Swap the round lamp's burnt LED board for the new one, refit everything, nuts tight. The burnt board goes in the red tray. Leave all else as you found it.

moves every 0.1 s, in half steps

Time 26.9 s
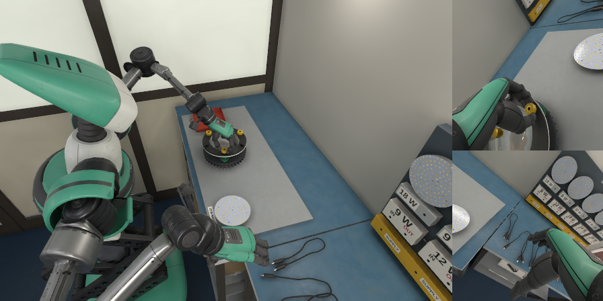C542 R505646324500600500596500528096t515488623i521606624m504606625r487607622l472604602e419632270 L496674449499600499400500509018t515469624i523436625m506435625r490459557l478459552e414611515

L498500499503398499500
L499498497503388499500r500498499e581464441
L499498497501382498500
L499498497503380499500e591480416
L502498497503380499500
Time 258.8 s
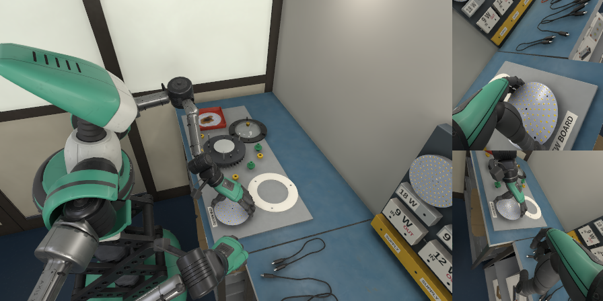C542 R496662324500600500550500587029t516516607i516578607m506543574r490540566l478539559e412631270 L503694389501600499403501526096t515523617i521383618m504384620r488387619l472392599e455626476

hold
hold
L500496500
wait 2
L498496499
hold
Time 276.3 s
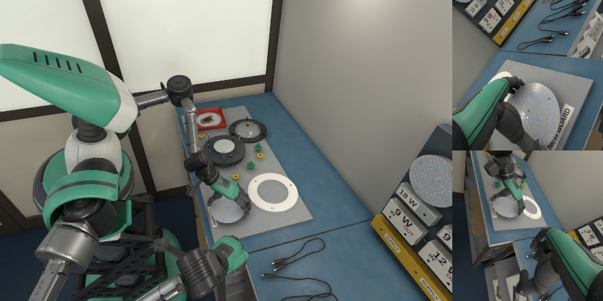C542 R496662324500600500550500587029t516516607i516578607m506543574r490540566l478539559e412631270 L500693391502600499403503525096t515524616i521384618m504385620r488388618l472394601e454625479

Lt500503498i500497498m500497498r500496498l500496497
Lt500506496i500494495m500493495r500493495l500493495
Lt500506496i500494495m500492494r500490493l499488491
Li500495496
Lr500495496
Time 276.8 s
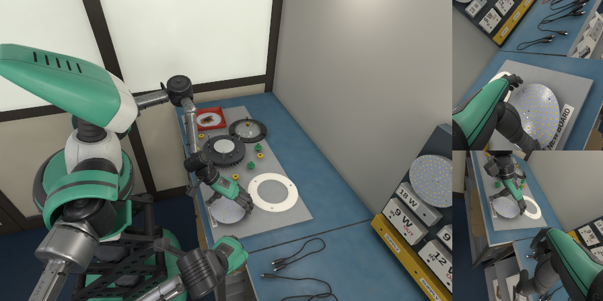C542 R496662324500600500550500587029t516516607i516578607m506543574r490540566l478539559e412631270 L500693391503600499403503526096t515531611i521376612m504376614r488376611l472385594e454625479

Ll499495495
L500498500l499495495
L500496500l499496496
hold
L499496502
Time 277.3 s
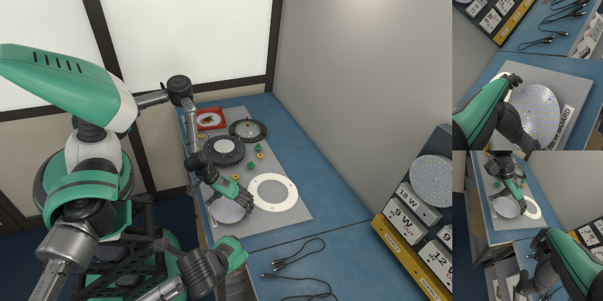C542 R496662324500600500550500587029t516516607i516578607m506543574r490540566l478539559e412631270 L500693391503600499403503525096t516531611i521375612m504375613r487375609l471379589e454625479

L499486502
L500476500
L498472499
L498472499
L500482500
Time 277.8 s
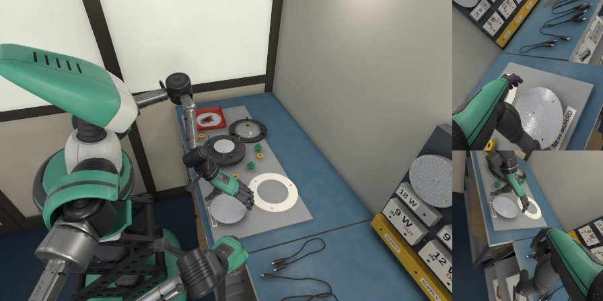C542 R496662324500600500550500587029t516516607i516578607m506543574r490540566l478539559e412631270 L500687391503600499403503525096t516531611i521375612m504375613r487375609l471379588e454623479

hold
L500498500
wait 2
Lt500498502i501503503m500501501r500502501
Lt500493506i501508507m501506504r499520506l500507506
Lt501487509i502514510m502512508r500564498l503537518
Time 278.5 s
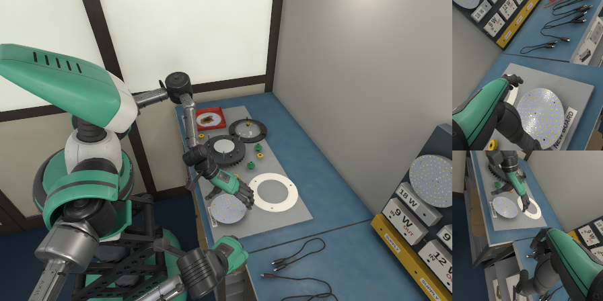C542 R496662324500600500550500587029t516516607i516578607m506543574r490540566l478539559e412631270 L500686391503600499403503526096t516530613i522377613m504375614r487376610l471379589e454622479

Lt502485509i502516509m502516510r502576472l507571502
Lt500488506m502513508r503557455l507571469
Lt499493503l504542458
Lr501505481l502511471
Lm500501500l501500488
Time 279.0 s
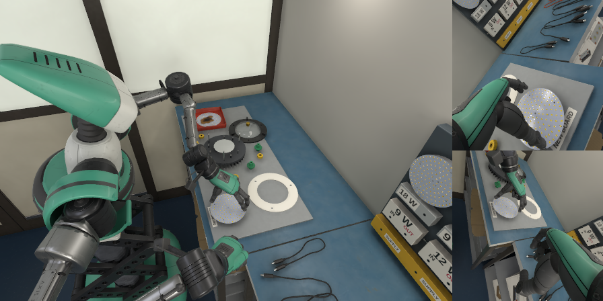C542 R496662324500600500550500587029t516516607i516578607m506543574r490540566l478539559e412631270 L500687391503600499403503525096t516513623i524394624m507393625r490460571l478462565e454622479

Lr500500496
Rt500498504i500503506m500500505 Lr500500498l500499497
Rt501491512i502512514m499505522
Rt501482516i504521516m499527543
Rt498476511i504519510m500552543
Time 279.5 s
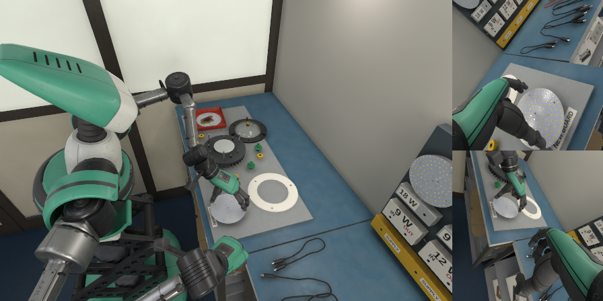C542 R496662324500600500550500587048t517507619i517592622m505549599r490540566l478539559e412631270 L500687391503600499403503526096t516513623i524394624m507394625r490460566l478461560e454622479

Rt500482504i506513502m501555526 Ll501500500
Rt499490500i505506500m501535507
Rm501517500
Rt499498500
Rt499503501i500498501m501500500 Lt500499500i500502501m500501500
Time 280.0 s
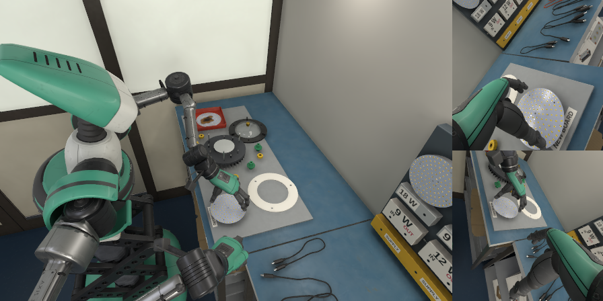C542 R496662324500600500550500587096t516488623i524606624m506606625r490540566l478539559e412631270 L500687391503600499403503526096t516513623i524394624m507394625r490460566l479461560e454622479

R502502508503496499500t499510501i500490501m500492500 L499500502501504498500t499494501i500511501m500507500
R505508519506488497500t500513501i500485501m500488500 L497500505500510496500t499488501i500517501m500512500e493494512
R507512527507482495500t500512500i500488500m500488500 L495498509499514495500t500485501m500513500
R507512527507480495500t500511500i500489500m500488500 L494498510497514494500i500511500m500512500
R509514528509482496500t500512500i500488500m500488500 L494502510497514494500i500513500m500512500
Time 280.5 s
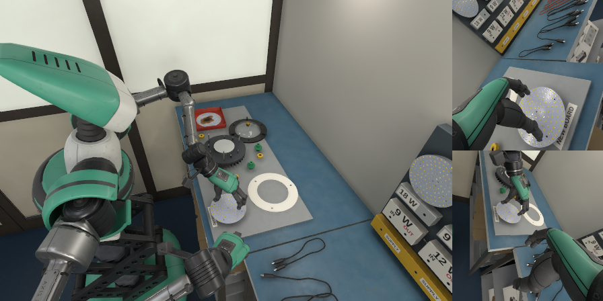C542 R498664329502600505539495592071t515504624i524589625m507591625r490540566l478539559e415631270 L499686392506600498406507534072t515498626i524412625m506409625r490460566l479461560e452622483

R509514528509482496500t500514500i500488500m500488500 L495500509497514494500i500513500m500512500
R509512528509482496500t500512500i500488500m500488500 L496498507497514494500t500499498i500512500m500512500
R509512528511482497500t500510500i500488500m500488500 L495498509497514494500t500493499i500512500m500512500
R509512528511482497500t500509500i500493500m500488500 L495500509497514494500t500488500i500504500m500512500
R508514530510480499500t500508500i500494500m500495500 L495500509497514494500t500487500i500504500m500505500
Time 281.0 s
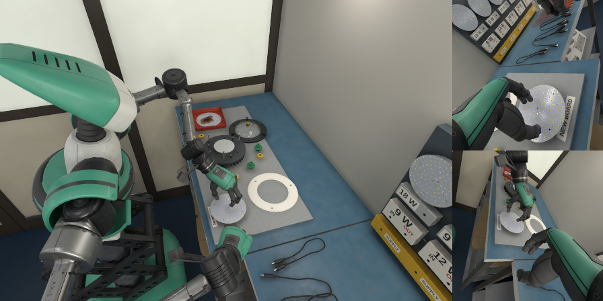C542 R500667336504599514524486596037t515520625i524571626m506573626r490540566l478539559e422632270 L498686394512599494411513545048t515492624i524430625m506426625r490460566l479461560e448623489

R509514528510480499500t500503500m500496500 L495500509497514494500t500488500i500502500m500505500
R509514528508482498500i500498500l501500500 L495500509497514494500t500489500
R507514527508482498500t500505499i500496499m500495499r500500499l501500499 L495500509496514495500t500498500l500500499
R507512527510482499500t500502500i500499500m500499500r500500501l501500500 L496498511494514494500t500495499i500504499m500504499r500500498l500500498e482498522
R509512528512482500500t500501500r500500501 L495498509494514494500t500497500i500501500m499500500r501500500l500500499
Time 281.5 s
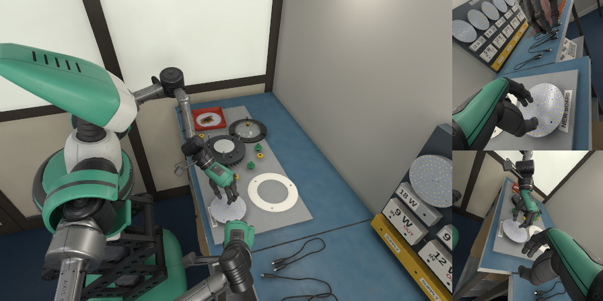C542 R503672345501597524505476597022t515528624i524565625m506566625r490540565l479539559e431632271 L497686397517598488420521556028t515477624i524434625m506434625r490460566l479461559e444624495

R511514529512480500500l500500501 L495500509496514495500t500497500m500501500r500500501
R512514528510480499500t500499500i500501500 L497500510496514495500t500494499i500502500m500502499r500500499l500500499
R509514528509482501500 L497500510494514494500t499500500i500499500m500499500r499500500l500500501
R509514528509482501500 L495498509494514494500t499500500
R509514528509482501500 L495500509496514495500t500502501r500500501
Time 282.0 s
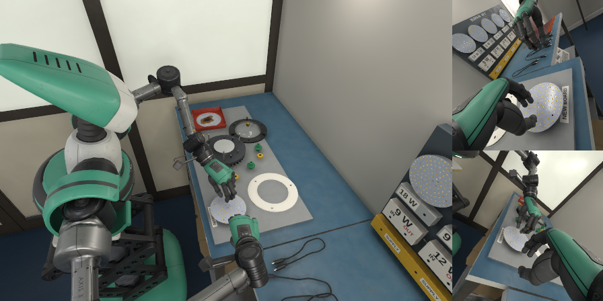C542 R505675354496594533488467594025t515527624i524567625m506567625r490540566l479539560e442632274 L496686399520596481429528565024t515473624i524434625m506434625r490460566l478461559e439625501

R509514528511482502500 L497500510496514495500
R509514528510482503500 L497500510496514495500
R509514528510482503500 L497500510496514495500
R508514530509480501500 L497500510493514496500
R506514529509482501500 L495500509493514496500
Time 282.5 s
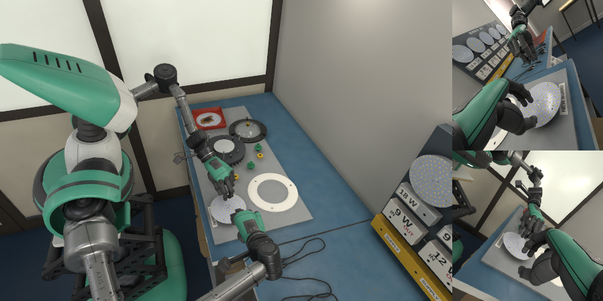C542 R507679362487591540472458586025t515527624i524567625m506567625r490540566l479539560e454633279 L495686401522594474440534572025t515474624i524433625m506433625r490460566l478461559e436624504

R503514527510482503500 L494500510495514497500
R499516525507486504500 L497500510495514497500
R499514522 L497500510493514496500
R499512522 L495500509493516496500
R496512523 L495498509495514497500
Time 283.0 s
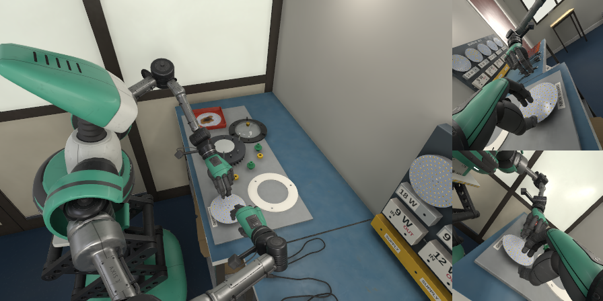C542 R507683368481588543465453581025t515526624i524567625m506567625r490540566l479539560e461635284 L494686403521592467450540577025t515474624i524433625m506433625r490460566l478461559e433619505

R494512522 L497498510495514497500
R492514521 L497500510493514496500
R492514521e509498508 L497500510493514496500
R492514521 L497500510494514499500
R494508515 L499498506497510498500
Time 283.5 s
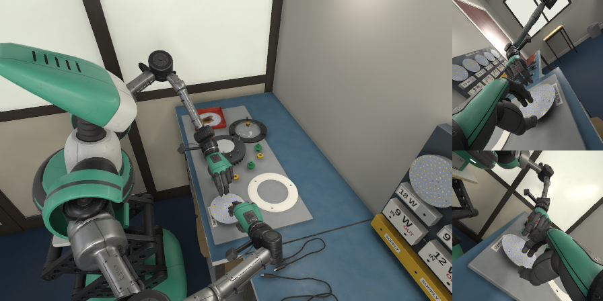C542 R506687374481588543465453581025t515526624i524567625m506567625r490540566l479539560e463636286 L493686405520589459462546580025t515474624i524433625m506433625r490460566l478461559e434609501

hold
hold
L499500502
hold
R499500502 L500502500
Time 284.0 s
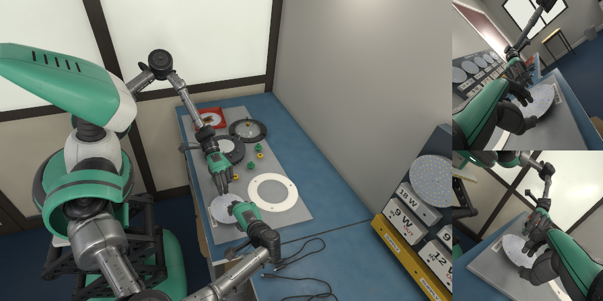C542 R505687375481588543465453581025t515526624i524567625m506567625r490540566l479539560e463636286 L493686406519588457465547581025t515474624i524433625m506433625r490460566l478461559e434609501

R499506506 L501510498
R497514510 L503516499
R498516508 L503516499
R500514504 L501514498
R501510503 L498512499
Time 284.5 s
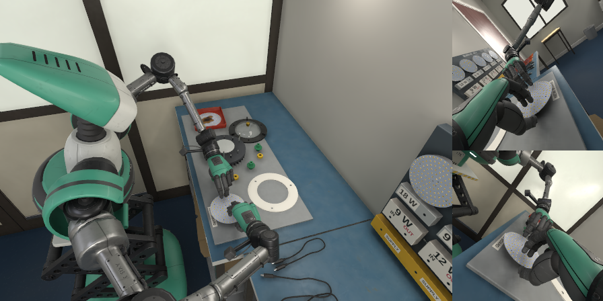C542 R505691377481588543465453581025t515526624i524567625m506567625r490540566l479539560e464637287 L494690406519588457465547581025t515474624i524433625m506433625r490460566l478461559e435612501

R500508500 L500508500
R500510500 L500508500
R500510500 L500508500
L500506500
hold
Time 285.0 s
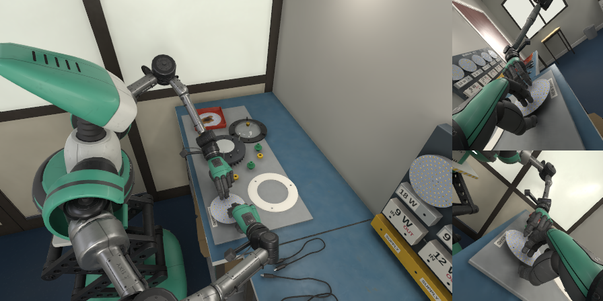C542 R505693377481588543465453581025t515527624i524567625m506567625r490540566l479539560e465638287 L494692406519588457465547581025t515473624i524433625m506433625r490460566l478461559e436614501

hold
R497500501 L501500498
R498500503 L500498496
R497500505 L501498494
R497498505
R497498505 L502500497
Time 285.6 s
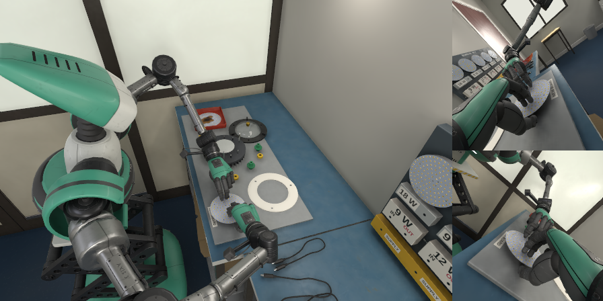C542 R504693378481588543465453581025t515527624i524567625m506567625r490540566l479539560e465638287 L494692405519588457465547581025t515473624i524433625m506433625r490460566l478461559e436615501

L503500495
R498500503 L501498494
R497500505 L500498496
R497500505 L502500497
R498500503 L502500497
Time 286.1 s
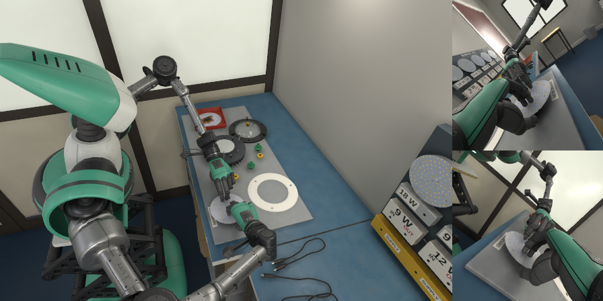C542 R504693379481588543465453581025t515526624i524567625m506567625r490540566l479539560e465638288 L495692404519588457465547581025t515474624i524433625m506433625r490460566l478461559e437615500

hold
R499500502
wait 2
Ri500497500m500497500 Lt500499500i500502501m500502501
R499498502t500504499i500498499m500498499r500500499l500500499 L501498498t500496499i499500500m500501500
Rr500500497l500500498 Lt500495499i500500499r500499498l501500498
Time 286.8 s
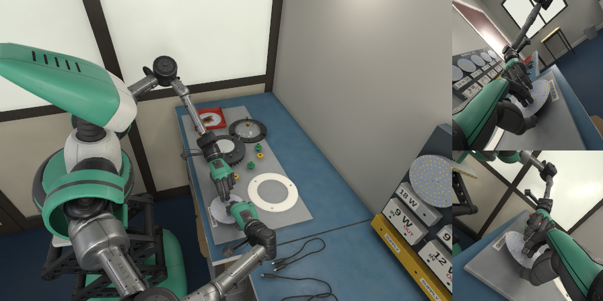C542 R504693380481589543465453581023t515527624i524565625m506565625r490540566l478539559e465638288 L495692403519588457465547581023t515473624i523434625m506434625r490460566l478461559e437615500

Rt500505500i500499500m500499500l501500498 Lt500494499i500501499m500501499r500500497
Rt500504500m500499500r500500497l501501498 Lr500500497l501500497
Rl500501498 Lr500499498l500499498
Rr500501498 Lr500499498
hold
R499498502 L500498500
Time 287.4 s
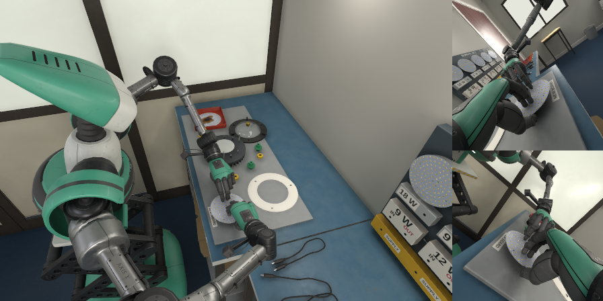C542 R504693380481588543465453581022t515527625i524565625m506565625r490541562l478540556e465638288 L495692403519588457465547581021t515471624i523435625m506435625r490459562l479460556e437615500

hold
R499496502 L498496499
R499496502 L499496497
R500494500 L501494498
R500494500
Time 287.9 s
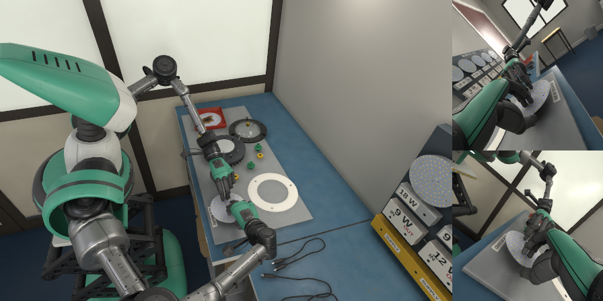C542 R504692380481588543465453581022t515527625i524564625m506565625r490541562l478540556e465638288 L495691403519588457465547581021t515471624i523435625m506435625r490459562l479460556e437614500

L498496499
R499496502 L498496499
R499494502 L500494500
hold
hold
hold
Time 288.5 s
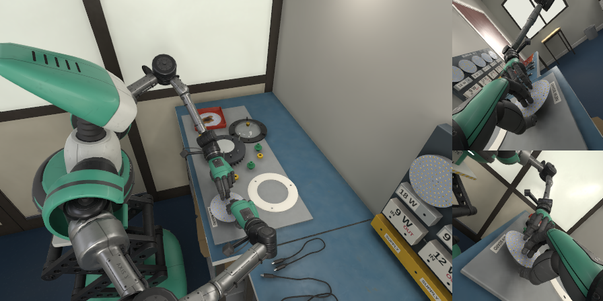C542 R504691380481588543465453581022t515527625i524564625m506564625r490541562l478540556e465637288 L495690403519588457465547581021t515471624i523435625m506435625r490459562l479460556e437613500

R498494499 L500494500
R498488499 L500488500
R499486502 L499486497
R499486502 L499488497
R500486500 L500488500
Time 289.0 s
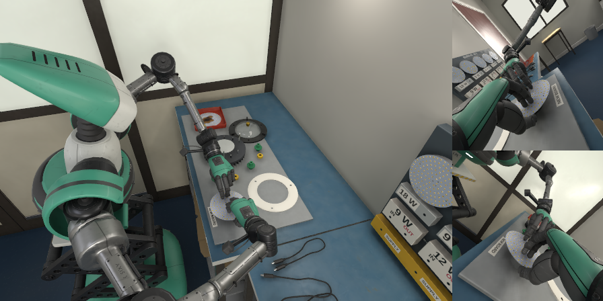C542 R504688380481588543465453581022t515527625i524564625m506564625r490541562l478540556e464637287 L495687403519588457465547581021t515471624i523435625m506435624r490459562l479460556e436611500

R500486500 L500486500
R500486500 L500486500
R499488502 L498488499
R499492502 L498492499
hold
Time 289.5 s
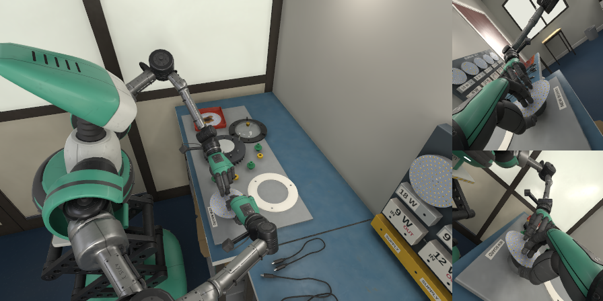C542 R504685380481588543465453581022t515527625i524564625m506564625r490541562l478540556e464636287 L495684403519588457465547581021t515471624i523435625m506435624r490459562l479460556e436608499

hold
hold
R498488511 L499488509
R497474521e507488504 L498474520
R494468526 L497466526
R496468527 L496468527
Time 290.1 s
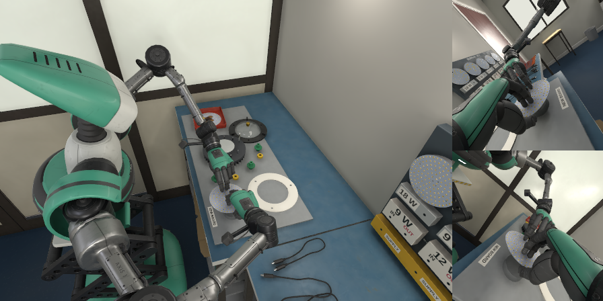C542 R503681383481588543465453581022t515527625i524564625m506564625r490541562l478540556e465634287 L494680407519588457465547581021t515471624i523435625m506435624r490459562l479460556e433603500

R497470529 L498470527
R495472529 L497472529e476470502
R495474532 L498472531e474482508
R496476535 L497474533e471486513
R497480537500498500500 L495480536500498500500e469494517
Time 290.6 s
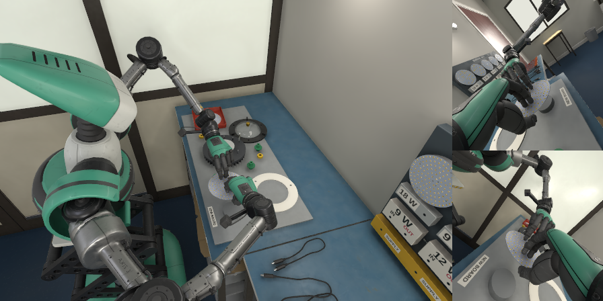C542 R502675391481589543465454581022t515527625i524564625m506564625r490541562l478540556e468633291 L494673414519588457465547581021t515471624i523435625m506435624r490459562l479460556e425597502

R499480541501496498500e523508525 L496480539500496500500e463494520
R501486547501494498500e528516531 L495484544500494500500e462498522
R501488549500492500500e532518537 L496488546502492501500e461502523
R500492551500492500500e531518541 L495492548502492501500e460514530
R501498554501492498500e530518543 L495496548501492498500e458524533
